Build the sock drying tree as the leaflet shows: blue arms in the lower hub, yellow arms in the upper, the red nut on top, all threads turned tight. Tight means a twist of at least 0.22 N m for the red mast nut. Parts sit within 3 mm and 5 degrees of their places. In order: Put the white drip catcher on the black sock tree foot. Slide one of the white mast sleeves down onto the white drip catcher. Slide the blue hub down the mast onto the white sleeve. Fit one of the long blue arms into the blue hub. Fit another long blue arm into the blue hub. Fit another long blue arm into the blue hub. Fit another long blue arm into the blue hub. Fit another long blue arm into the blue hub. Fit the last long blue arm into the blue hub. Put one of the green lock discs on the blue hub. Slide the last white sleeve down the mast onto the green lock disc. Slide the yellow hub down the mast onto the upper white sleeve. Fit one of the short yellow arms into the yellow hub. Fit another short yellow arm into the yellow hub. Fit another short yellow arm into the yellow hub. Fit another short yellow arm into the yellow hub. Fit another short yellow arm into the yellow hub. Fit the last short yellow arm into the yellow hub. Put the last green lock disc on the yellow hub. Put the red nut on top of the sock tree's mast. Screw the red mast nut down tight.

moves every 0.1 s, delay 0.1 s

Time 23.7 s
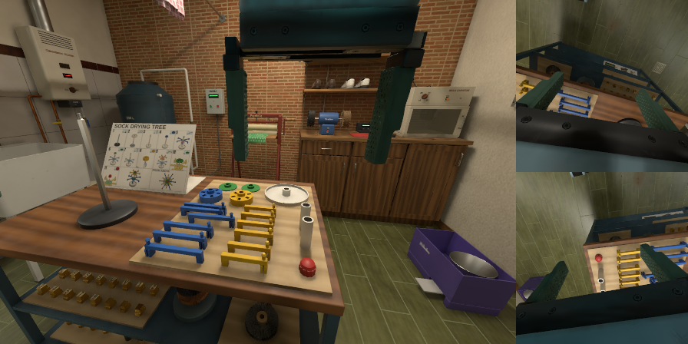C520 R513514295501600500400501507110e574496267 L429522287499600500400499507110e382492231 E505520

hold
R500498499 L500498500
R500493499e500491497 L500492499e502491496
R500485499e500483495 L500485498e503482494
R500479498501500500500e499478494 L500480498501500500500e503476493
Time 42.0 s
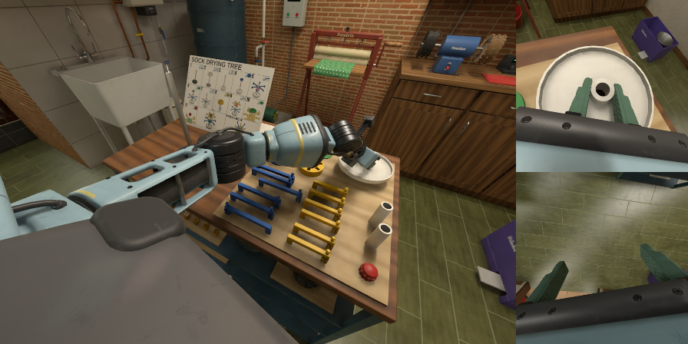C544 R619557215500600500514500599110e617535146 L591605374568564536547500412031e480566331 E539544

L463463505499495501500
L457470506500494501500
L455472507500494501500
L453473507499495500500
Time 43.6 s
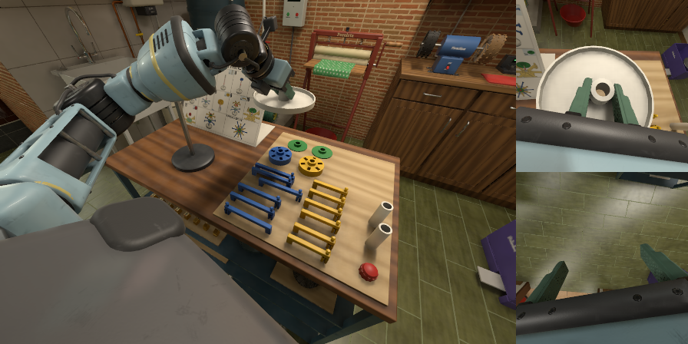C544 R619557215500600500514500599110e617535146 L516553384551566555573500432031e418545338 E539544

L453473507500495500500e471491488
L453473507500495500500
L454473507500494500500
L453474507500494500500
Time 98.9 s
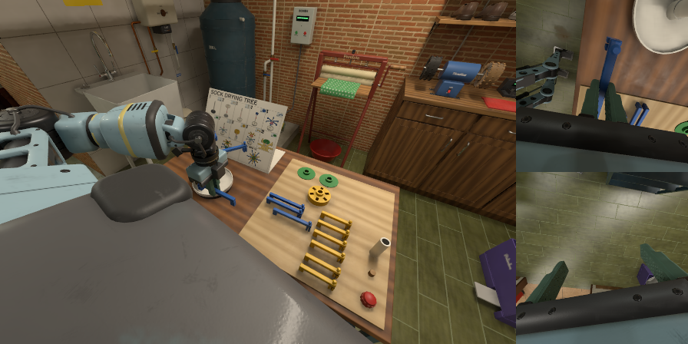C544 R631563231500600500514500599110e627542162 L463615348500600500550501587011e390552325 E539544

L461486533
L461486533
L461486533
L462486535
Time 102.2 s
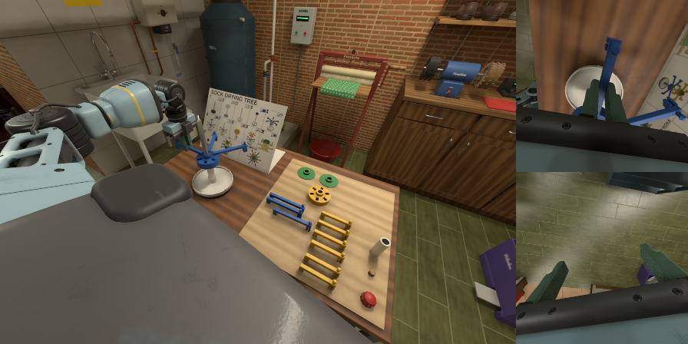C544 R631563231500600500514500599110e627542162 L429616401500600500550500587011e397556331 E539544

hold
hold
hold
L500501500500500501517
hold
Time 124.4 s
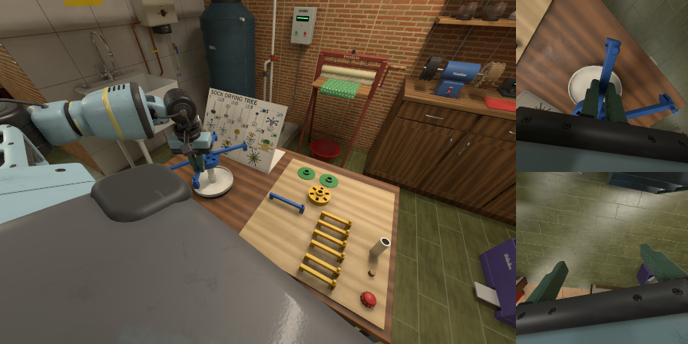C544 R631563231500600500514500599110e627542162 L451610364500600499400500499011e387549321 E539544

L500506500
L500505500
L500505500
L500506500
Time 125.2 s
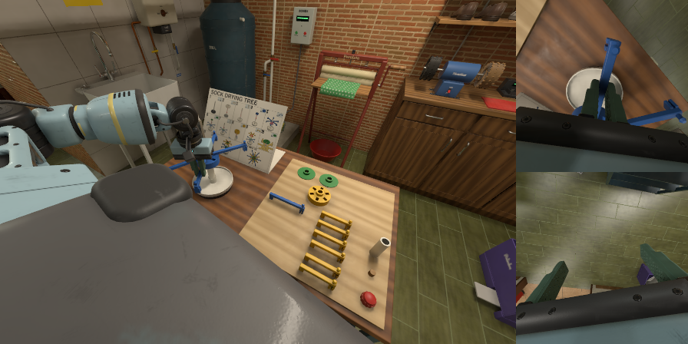C544 R631563231500600500514500599110e627542162 L451615364500600499400500499011e387549321 E539544

L500503500
hold
hold
L500501500500500500517
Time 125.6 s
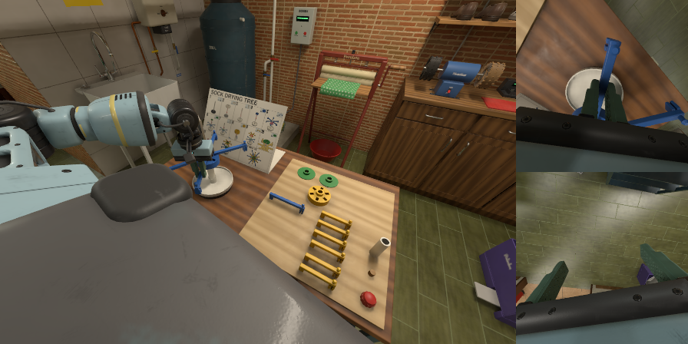C544 R631563231500600500514500599110e627542162 L451616364500600500400500499011e387550322 E539544

hold
hold
hold
L500499500
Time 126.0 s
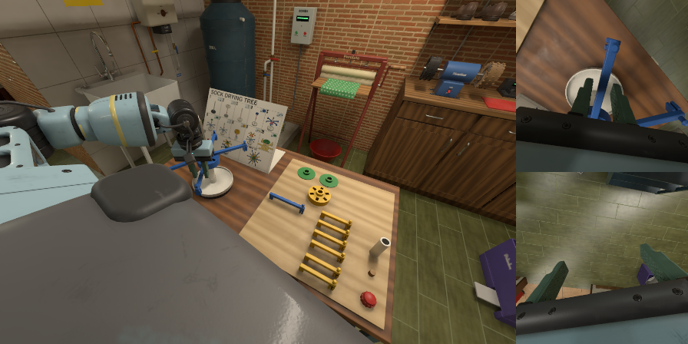C544 R631563231500600500514500599110e627542162 L451616364500600500400500499028e387550322 E539544

L500489500
L501476500
L512472499500492500500
L526476498500483500500
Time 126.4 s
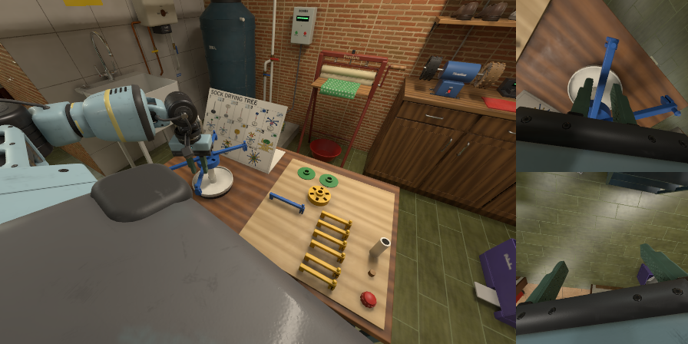C544 R631563231500600500514500599110e627542162 L451610364500600500400500498028e387549321 E539544

L539493498499480500500
L547511497499481501500e533517528
L552522496500482501500
L552522497500482500500
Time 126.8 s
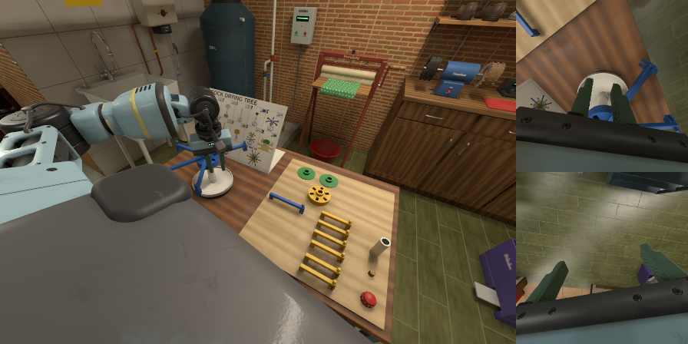C544 R631563231500600500514500599110e627542162 L471610362500600500406500467028e400556333 E539544

L551523496500482500500
L551523496500482500500
L552523496500482500500
L551523496500482500500
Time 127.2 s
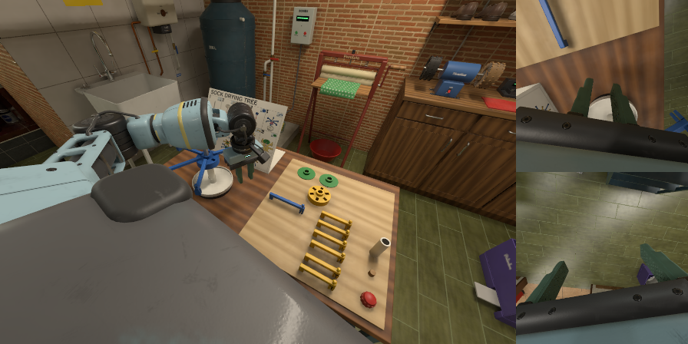C544 R631563231500600500514500599110e627542162 L494620361499600499418499443028e420565342 E539544

L551523496500482500500
L551522496501483499500
L551522497501483499500e548513503
L550522497500483500500
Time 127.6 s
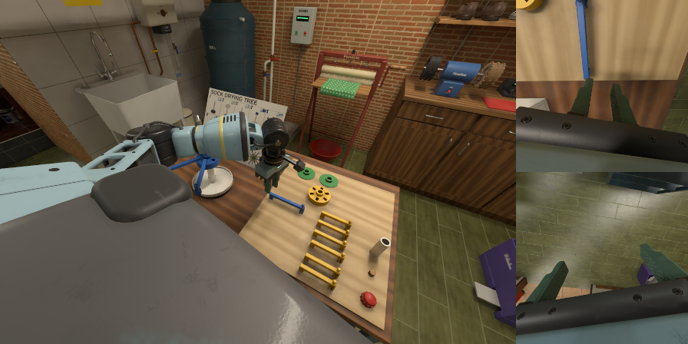C544 R631563231500600500514500599110e627542162 L513629360500600500433499425028e435572345 E539544

L541517498500485500500
L530513498501489500500
L516507499501494499500
hold
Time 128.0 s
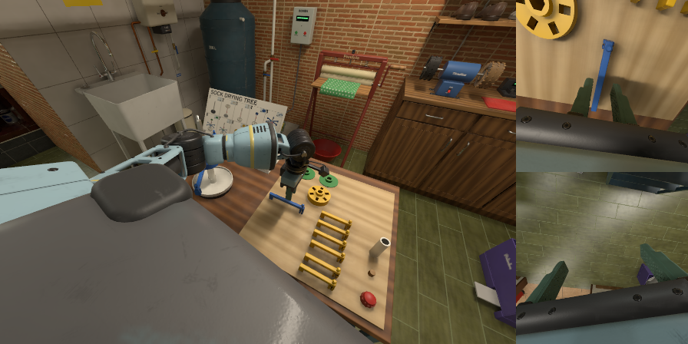C544 R631563231500600500514500599110e627542162 L529636359499600500450499413028e454576344 E539544

hold
L500499501500500500500
L500500500
L500501500
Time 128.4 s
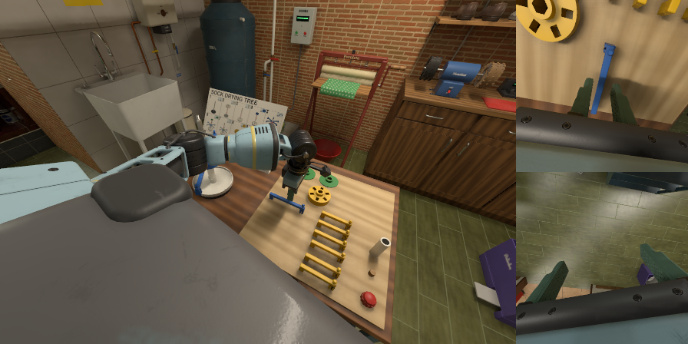C544 R631563231500600500514500599110e627542162 L530636360500600500450500413028e455577344 E539544

L497510501
L495520503
L494525503
L495524503
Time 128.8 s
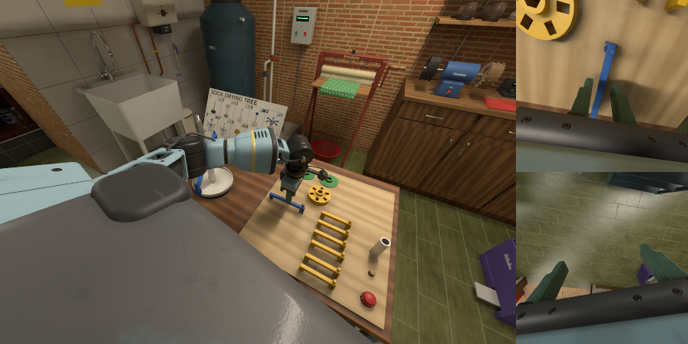C544 R631563231500600500514500599110e627542162 L528642360500600500450500413028e454578344 E539544

L497515501
L498506500
hold
L500500500501500500472
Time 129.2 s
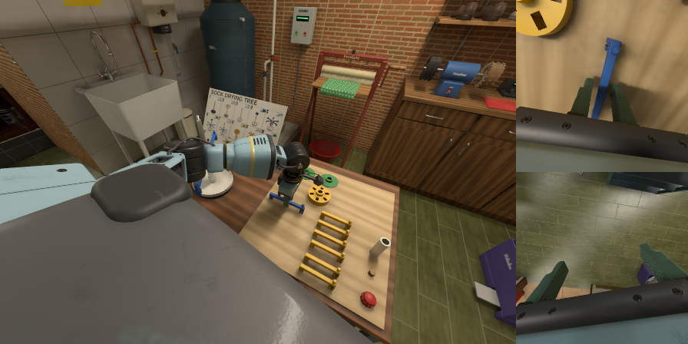C544 R631563231500600500514500599110e627542162 L527647361500600500450500413028e453581343 E539544

hold
hold
hold
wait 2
L500488500
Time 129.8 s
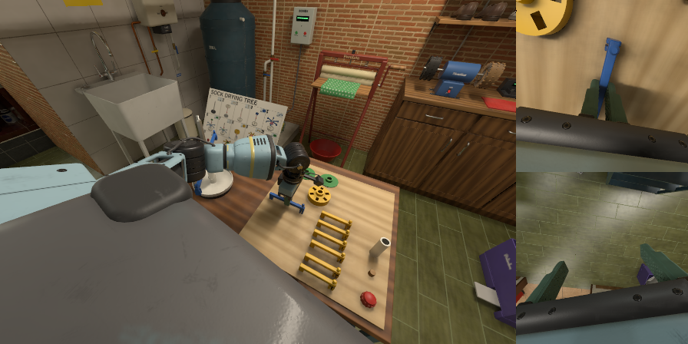C544 R631563231500600500514500599110e627542162 L527647361500600501450500413011e453581343 E539544

L499474501
L494461502
L486456503499500500500
L474458508
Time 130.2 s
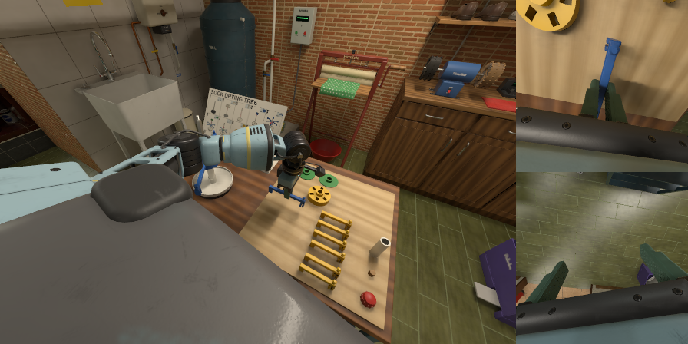C544 R631563231500600500514500599110e627542162 L525635361500600501450501413011e451577344 E539544

L463466511
L456472513
L454475514
L454476515
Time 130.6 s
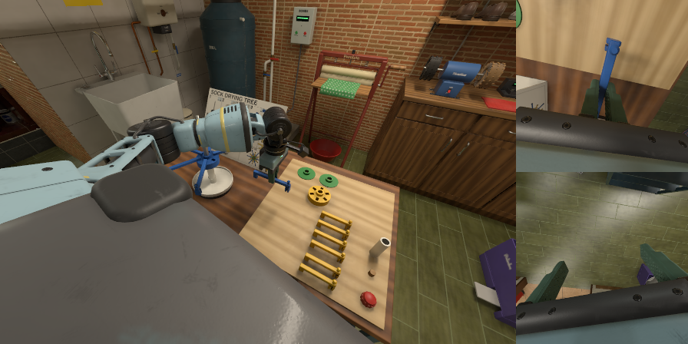C544 R631563231500600500514500599110e627542162 L507619367500600500450500413011e433567345 E539544

L454476514
L454476514
L453477514
L453479514
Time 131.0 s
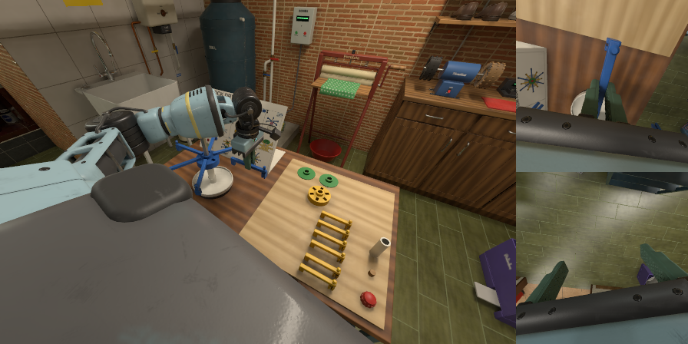C544 R631563231500600500514500599110e627542162 L489610372500600500450500413011e420563343 E539544

L457484513500499500500
L470498510
L484511505
L494511502
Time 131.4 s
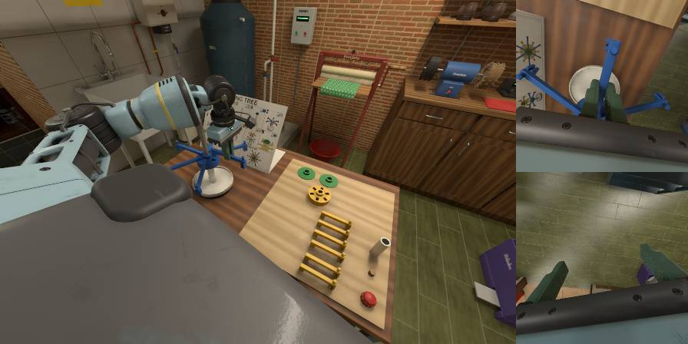C544 R631563231500600500514500599110e627542162 L473606376500600500451500413011e408558338 E539544

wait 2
L500500500
hold
L500503501500501500500
L500505501
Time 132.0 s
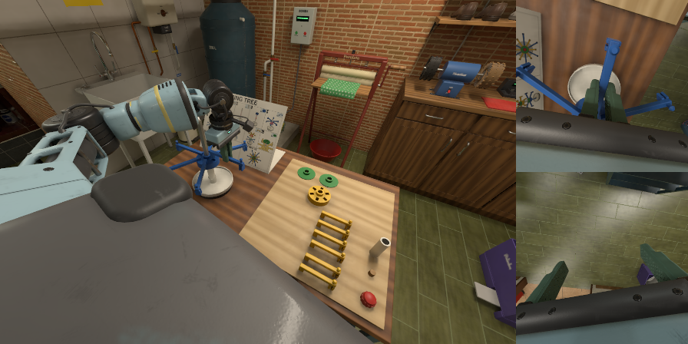C544 R631563231500600500514500599110e627542162 L472608376500600500451500413011e406558337 E539544

L499506500
L499506500
L500506500
L500505500
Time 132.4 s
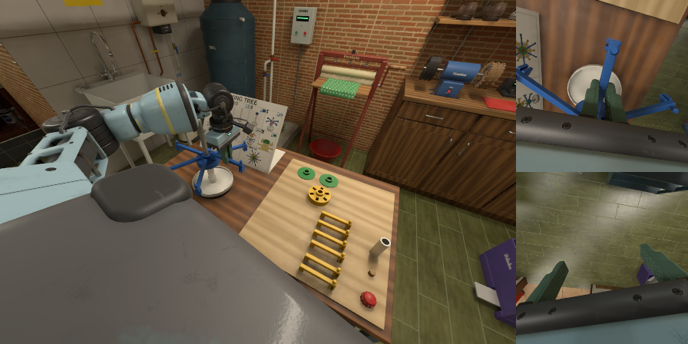C544 R631563231500600500514500599110e627542162 L472611376500600500450500413011e406559337 E539544

L500505500
L500506500
L500506500
L500505500
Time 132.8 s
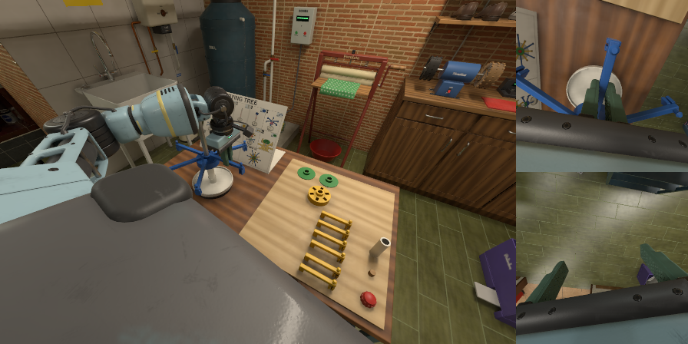C544 R631563231500600500514500599110e627542162 L472613376500600500450500413011e406559337 E539544

L500505500
L500506500
L500505500
L500503500
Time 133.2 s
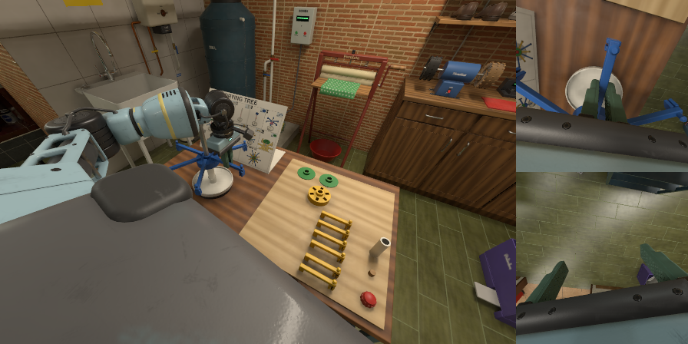C544 R631563231500600500514500599110e627542162 L472615376500600500450500413011e406560337 E539544

L500500500
hold
hold
hold
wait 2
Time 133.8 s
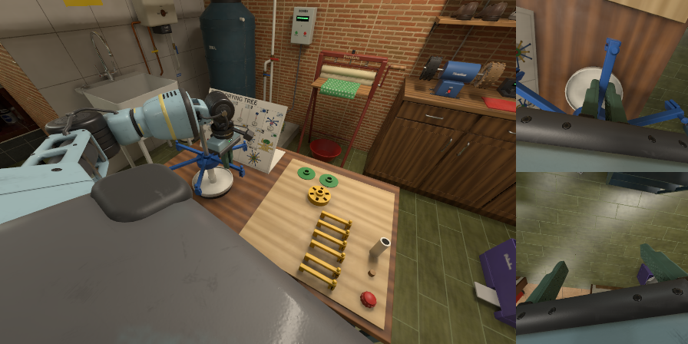C544 R631563231500600500514500599110e627542162 L472616376500600500450500413011e406560337 E539544

L500500500500500500517
hold
hold
hold
L500499500
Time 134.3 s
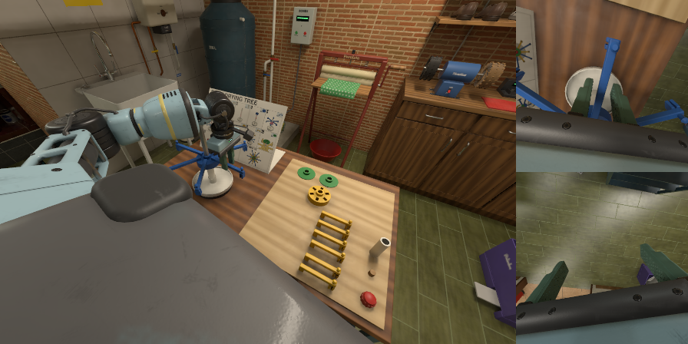C544 R631563231500600500514500599110e627542162 L472616376500600500450500413028e406560337 E539544

L500490500
L501478500500500500528
L507471503504492497500
L516472506508482493500
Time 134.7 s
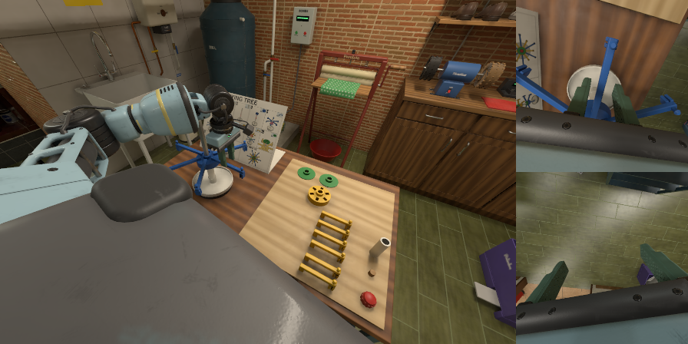C544 R631563231500600500514500599110e627542162 L473610377500600501451501413041e406559337 E539544

L529489511510476491500
L542509515510475490500
L549521517509476489500
L550523518508476487500
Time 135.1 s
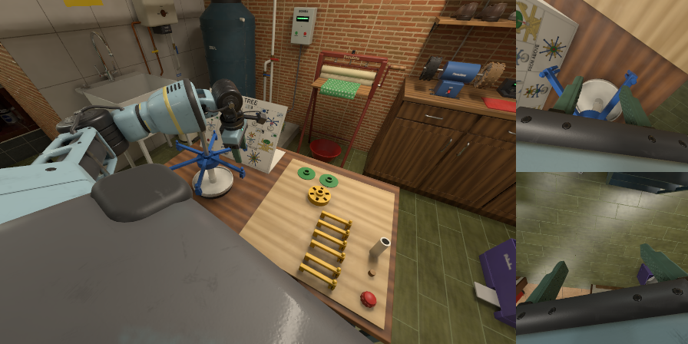C544 R631563231500600500514500599110e627542162 L487608382510598517485519403056e410560339 E539544

L550523518508476486500
L550523517508477485500
L550523517507478484500
L549523517506478484500
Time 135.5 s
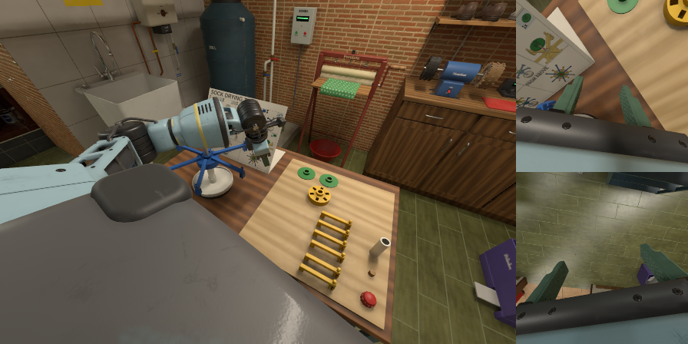C544 R631563231500600500514500599110e627542162 L508617390521592534524529407056e423569343 E539544

L549523517506479483500
L550523517505479482500
L549522517504480481500e538523495
L549521517504482480500e540522493
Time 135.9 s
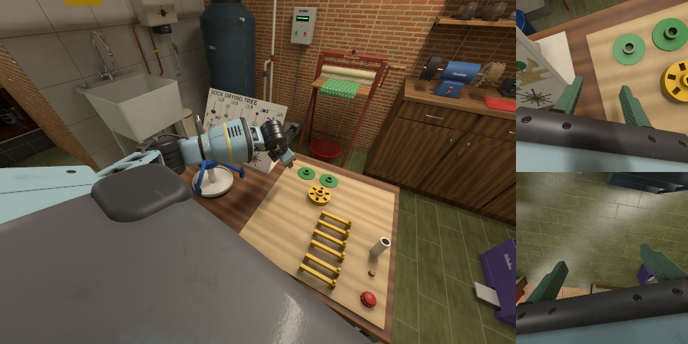C544 R631563231500600500514500599110e627542162 L529627398530582549559524423056e439579343 E539544

L548522516504482480500
L546521516503483479500
L537515513503486482500
L526511509502490487500
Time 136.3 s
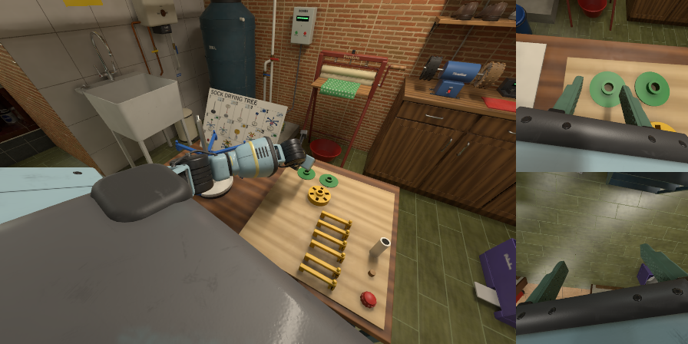C544 R631563231500600500514500599110e627542162 L551636405539568562582505443056e460591337 E539544

L514506505502495493500
hold
L500500500500500499500
hold
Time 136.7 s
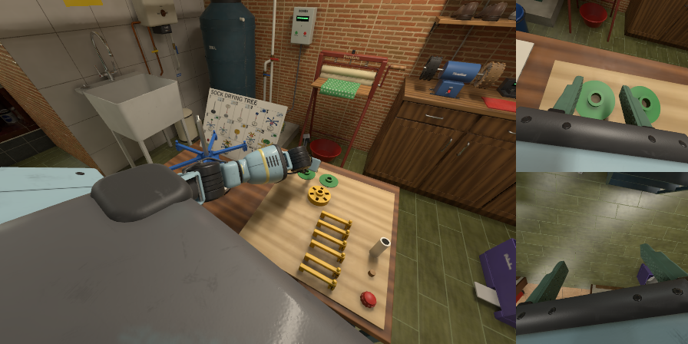C544 R631563231500600500514500599110e627542162 L554638407540564565585500447056e465592336 E539544

hold
L499513501
L499524502
L499528501501499501500
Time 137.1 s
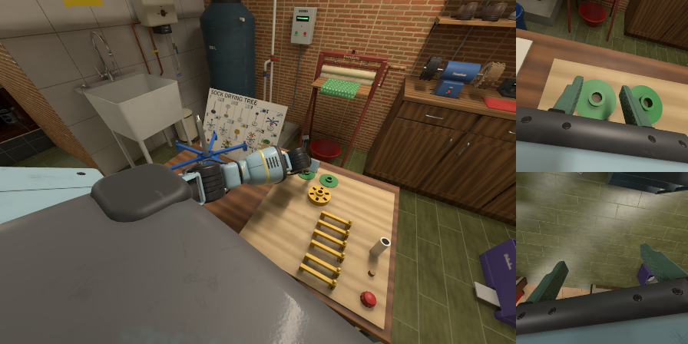C544 R631563231500600500514500599110e627542162 L554643407541564565585500447056e466594334 E539544

L500522500
L499514500e504501498
L500505500
hold
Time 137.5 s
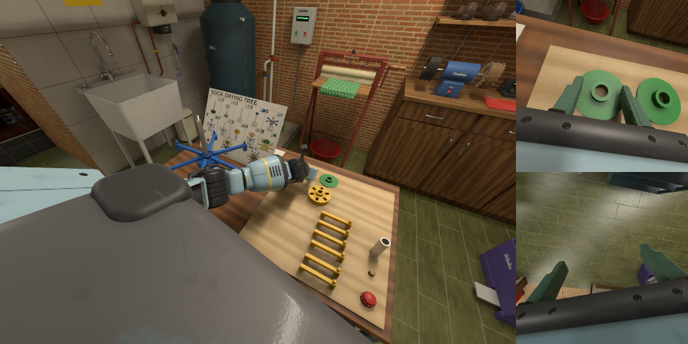C544 R631563231500600500514500599110e627542162 L554649407540564566585501448056e468595333 E539544

L500501499499500500460
L500500500500500500460
L500499500500500500460
L500500500500500500466
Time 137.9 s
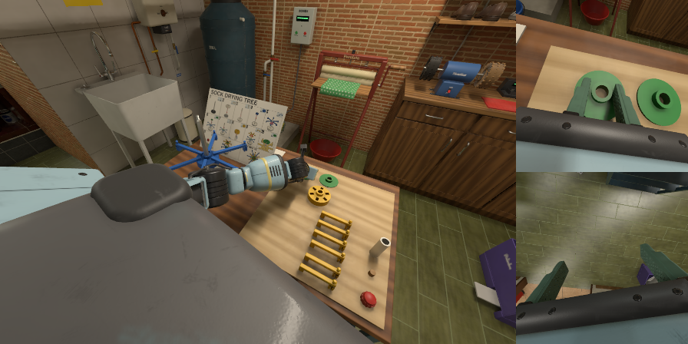C544 R631563231500600500514500599110e627542162 L554649407540564566585501448029e468595333 E539544

hold
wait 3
L500488500
L499473500
L496458501
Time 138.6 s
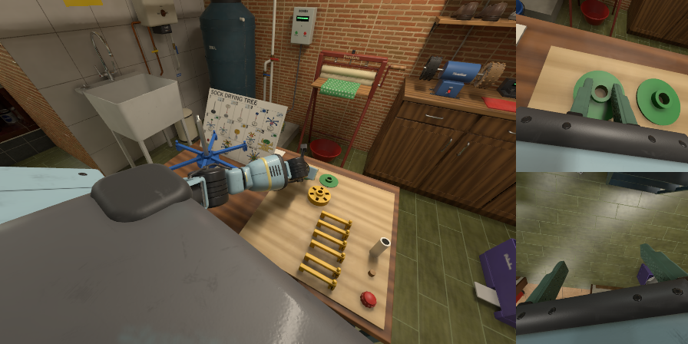C544 R631563231500600500514500599110e627542162 L554648407540564566585501448029e467595333 E539544

L491451502
L479452505
L468457508
L461460508499499500500
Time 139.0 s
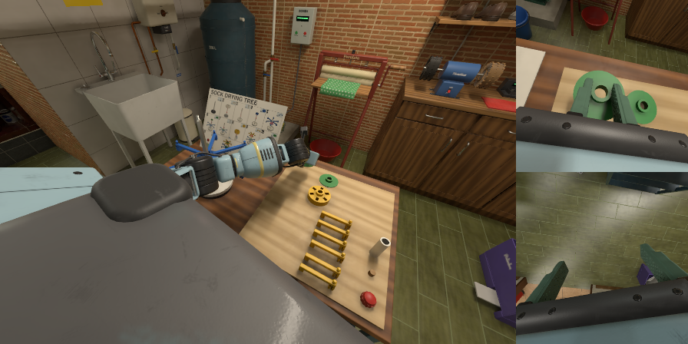C544 R631563231500600500514500599110e627542162 L547626408540564566585501448029e454587340 E539544

L458461506
L457463504
L457464502e458479505
L457463499500499500500e458478502
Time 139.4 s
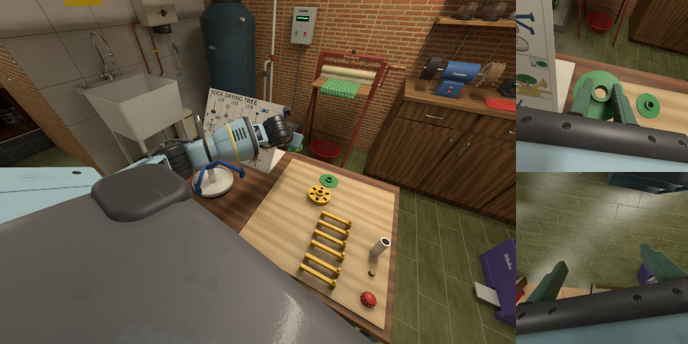C544 R631563231500600500514500599110e627542162 L532611410539564566586500449029e441582342 E539544

L456464497e458478498
L455465495
L455466494
L456467491
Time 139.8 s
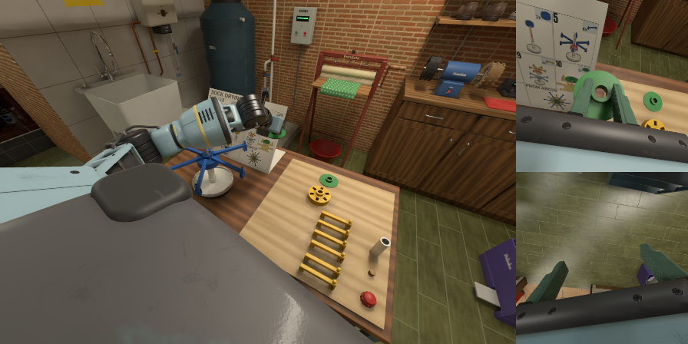C544 R631563231500600500514500599110e627542162 L513596409539564567586500450029e423573341 E539544

L456466490500499500500
L455467488
L455469487
L456469485
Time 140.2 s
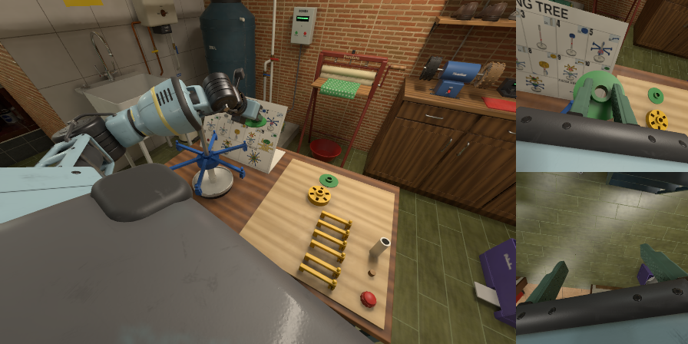C544 R631563231500600500514500599110e627542162 L492580403538564567587501450029e401559333 E539544

L455470484499499500500
L453473483
L452478484
L450486486500499499500e465462453
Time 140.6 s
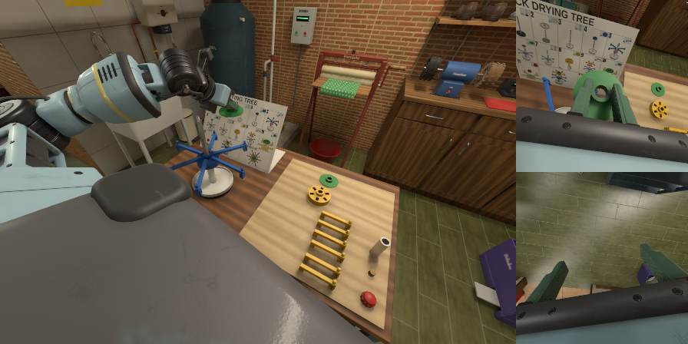C544 R631563231500600500514500599110e627542162 L475569397537564567587501451029e388548323 E539544

L450494489e471468452
L459499493
L471501496
L486502498
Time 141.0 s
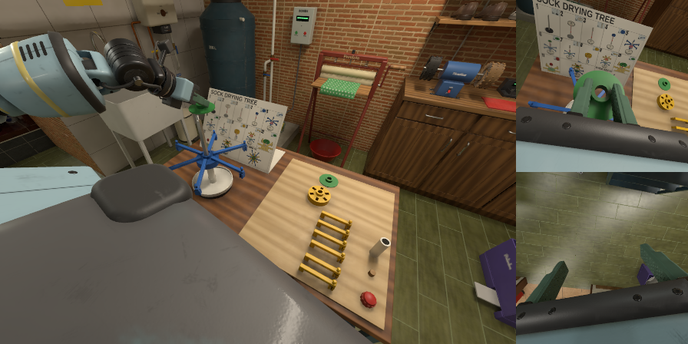C544 R631563231500600500514500599110e627542162 L455565391537564567588500452029e376534304 E539544

L496501500
hold
hold
L501508500
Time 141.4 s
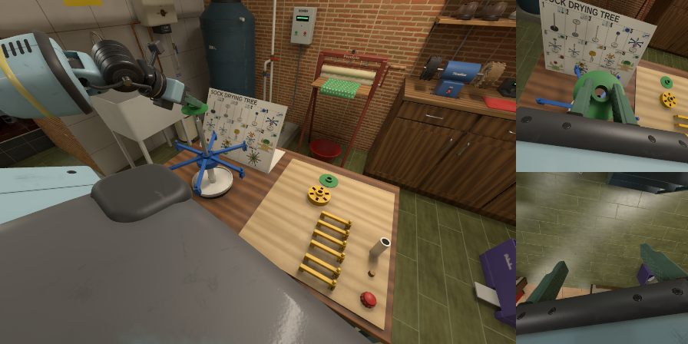C544 R631563231500600500514500599110e627542162 L451565390537564567588500452029e375532300 E539544

L501516500
L501519500
L500517500
L500518500500499500500
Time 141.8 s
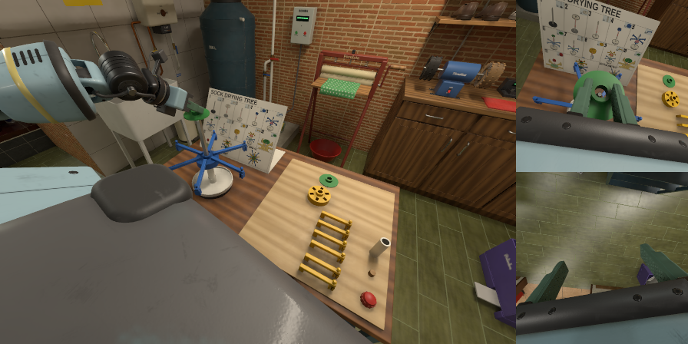C544 R631563231500600500514500599110e627542162 L451571390537564567587500452029e375532301 E539544

L500522500
L500532500
L500541500
L500547500
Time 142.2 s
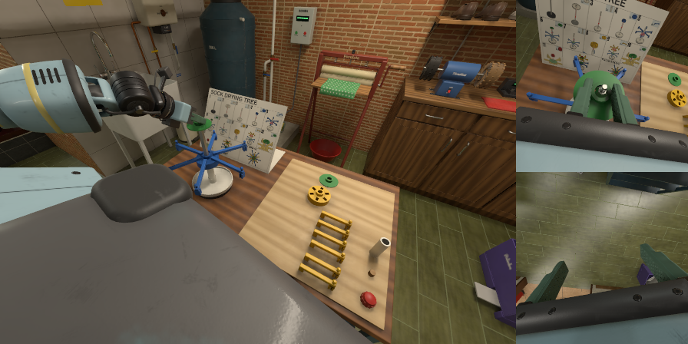C544 R631563231500600500514500599110e627542162 L451581390537564567588500452029e375533302 E539544

L500548500
L500545500
L500539500500500501500
L500528500
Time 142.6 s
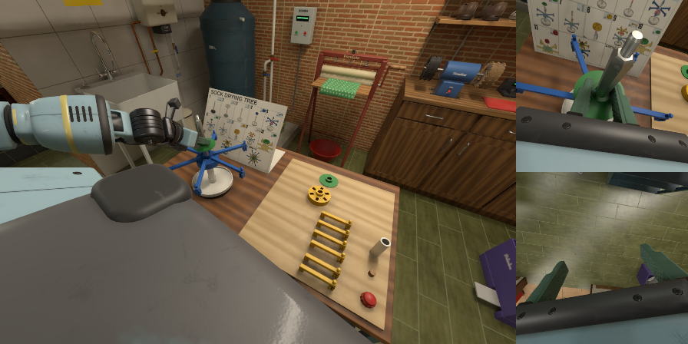C544 R631563231500600500514500599110e627542162 L451601390537564567588500452029e377538306 E539544

L500518500
L500508500
L500502500
hold
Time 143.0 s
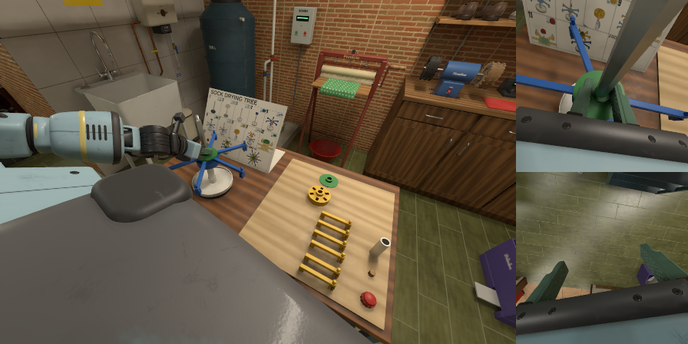C544 R631563231500600500514500599110e627542162 L452609390537564568588500452029e378541309 E539544

hold
L500501500499500500517
hold
hold
hold
